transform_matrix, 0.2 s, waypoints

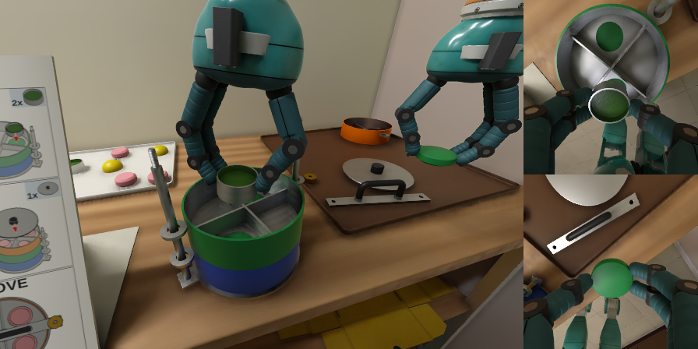R 545 -31 143, 0 -1 -100, 16 -99 1, 38, tips 0 -28 145, 12 27 146, -12 27 146. L 343 163 149, -6 9 -99, 19 -98 -10, 37, tips 0 27 145, 12 -27 147, -12 -27 147. Base. Head 30 30. Camera 186 45 259, 75 43 -50, 50 -87 0
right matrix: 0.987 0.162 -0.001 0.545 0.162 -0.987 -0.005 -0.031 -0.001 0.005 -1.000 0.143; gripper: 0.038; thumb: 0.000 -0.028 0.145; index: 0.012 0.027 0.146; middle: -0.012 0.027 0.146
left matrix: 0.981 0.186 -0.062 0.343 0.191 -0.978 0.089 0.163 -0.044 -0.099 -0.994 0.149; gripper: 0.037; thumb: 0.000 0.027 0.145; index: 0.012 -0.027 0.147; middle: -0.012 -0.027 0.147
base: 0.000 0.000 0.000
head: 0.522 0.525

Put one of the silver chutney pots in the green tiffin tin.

right matrix: 0.986 0.165 0.000 0.544 0.165 -0.986 -0.005 -0.030 -0.001 0.005 -1.000 0.142; gripper: 0.024; thumb: 0.000 -0.019 0.143; index: 0.012 0.021 0.145; middle: -0.012 0.022 0.145
left matrix: 0.980 0.188 -0.062 0.339 0.193 -0.977 0.089 0.160 -0.044 -0.099 -0.994 0.144; gripper: 0.023; thumb: 0.000 0.019 0.143; index: 0.012 -0.019 0.145; middle: -0.012 -0.020 0.145
base: 0.000 -0.001 0.000
